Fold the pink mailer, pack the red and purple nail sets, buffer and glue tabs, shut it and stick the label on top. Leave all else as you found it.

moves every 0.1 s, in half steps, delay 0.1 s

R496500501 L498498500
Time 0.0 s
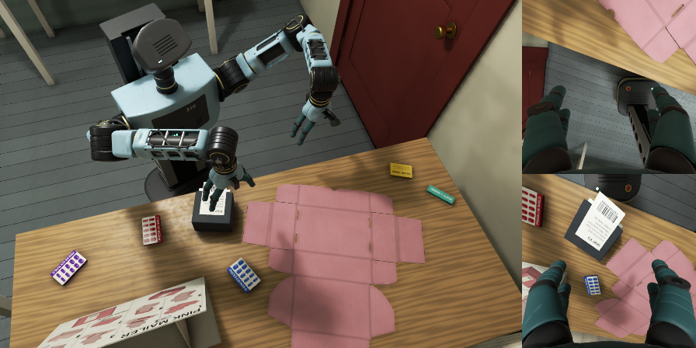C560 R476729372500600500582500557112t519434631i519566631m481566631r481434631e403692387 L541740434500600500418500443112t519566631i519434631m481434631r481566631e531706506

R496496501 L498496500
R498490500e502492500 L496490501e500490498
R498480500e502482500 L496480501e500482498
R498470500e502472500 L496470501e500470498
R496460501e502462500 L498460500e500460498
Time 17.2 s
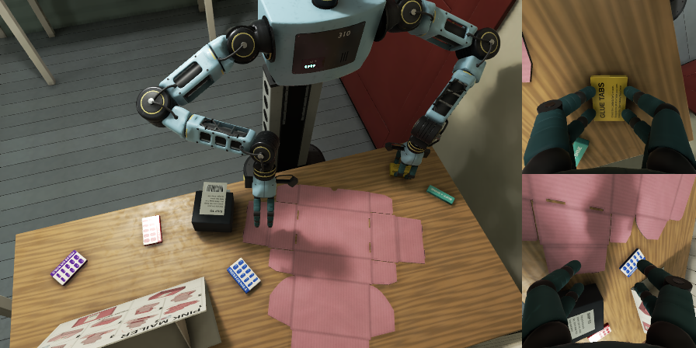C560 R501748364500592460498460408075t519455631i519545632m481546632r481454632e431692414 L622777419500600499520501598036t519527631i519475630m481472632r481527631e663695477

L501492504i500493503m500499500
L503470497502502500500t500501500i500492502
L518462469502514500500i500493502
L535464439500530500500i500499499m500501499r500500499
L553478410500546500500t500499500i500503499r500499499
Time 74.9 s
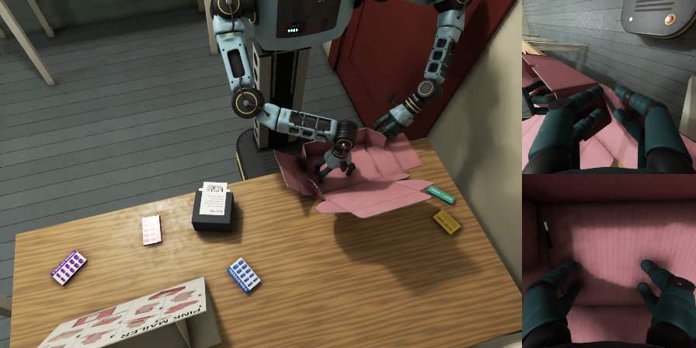C560 R562779416500600500596500529085t519449631i519551631m481550631r481450631e489715438 L606775451439574472567567531014t519515631i519485631m481486631r481515631e654688528

L461494435500522500500
Rt501500500 L452494443500516500500m500498500
L444498453500510498500
L435500474
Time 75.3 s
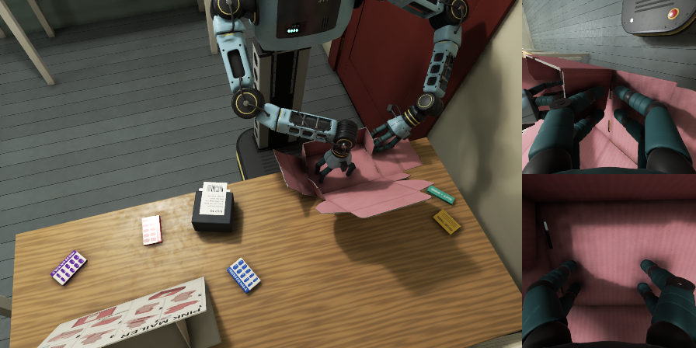C560 R562779416500600500596500529085t519449631i519550631m481550631r481449631e489715438 L600774441436574479570568523012t519515631i519487630m481485631r481515631e652697518

L433500493i500497501
Rt500501500 L449500501i500496502m500501500
L474498504
Rr500500499 L508494498i500496502
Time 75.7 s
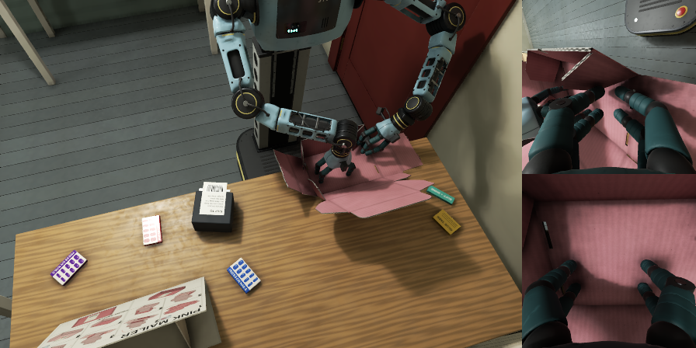C560 R562779416500600500596500529085t519449631i519551631m481551631r481449631e489715438 L590774439436574480571567522013t519515631i519486631m481485631r481515631e650701514

L534488494i500497501
L552486492
Rm500501500 L560484495
Rt499501500 L587482511498498502500
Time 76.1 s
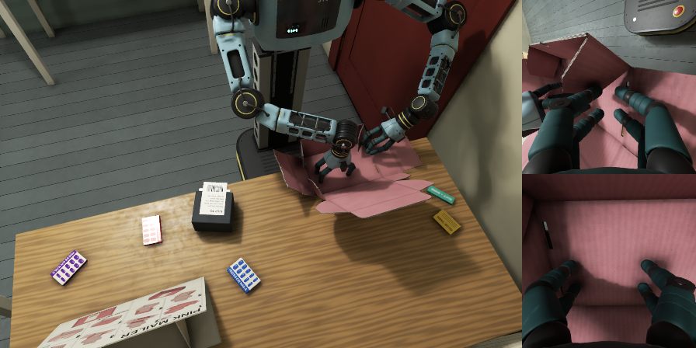C560 R562779415500600500596500529085t519449631i519551631m481551631r481450631e489715438 L596773438436574480571567522016t519515631i519483632m481485631r481515631e650699515

L612480526497492507500i500501499
Rr500500501 L634482513497484507500
L638488485497478507500i500502499e506482509
R496512501500500500500 L626496449499476504500e497508476
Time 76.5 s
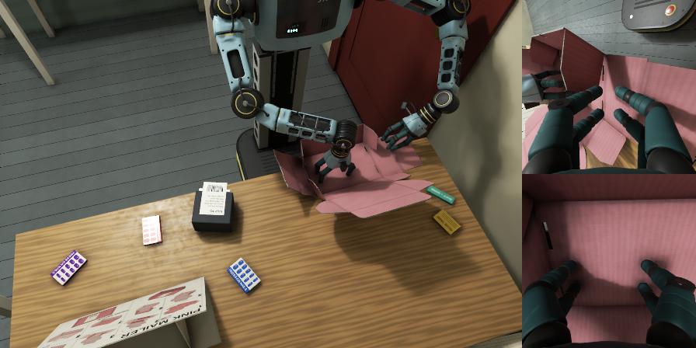C560 R561779416500600500596500529085t519449631i519551631m481551631r481450631e489715438 L615770440435572475567570525015t519515631i519484631m481485631r481515631e653694521

L609502418498476502500e486530448
Rt500501501 L582508389498478500500e473546416
L559512370500482500500e458550386
L535516363500484498500e445544367
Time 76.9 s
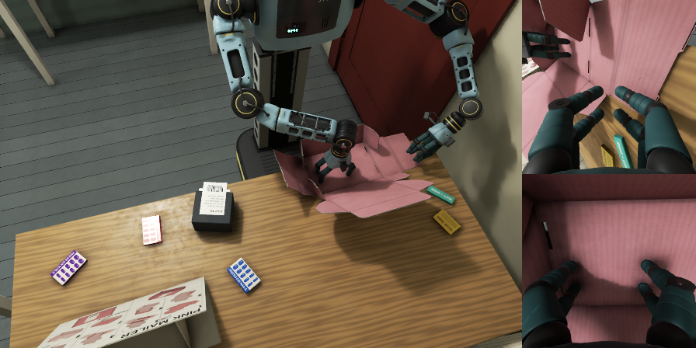C560 R562779416500600500596500529085t518449631i519551631m481551631r481449631e489715438 L634770426437570466561572533014t519515631i519485631m481485631r481515631e651698513

L507516369500486498500
L453514400
L408514437501496496500
Rm500500501 L411514489501502496500
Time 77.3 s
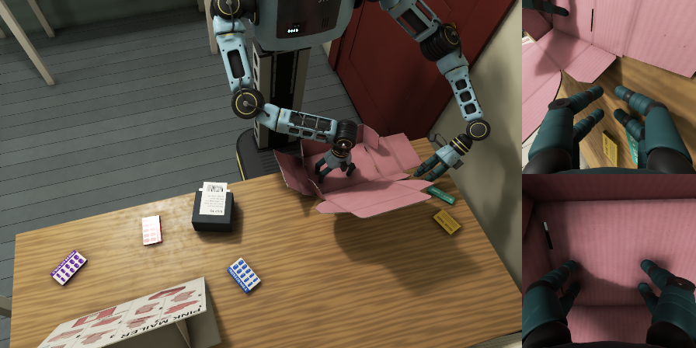C560 R562779416500600500596500529085t518449631i519551631m481551631r481449631e489715438 L633773405439569462559572537014t519515631i519485631m481485631r481515631e641704493

L442514534501506496500
L469510562501508496500
L477508573502510498500
Rm500499500 L471504572500512500500e528484553
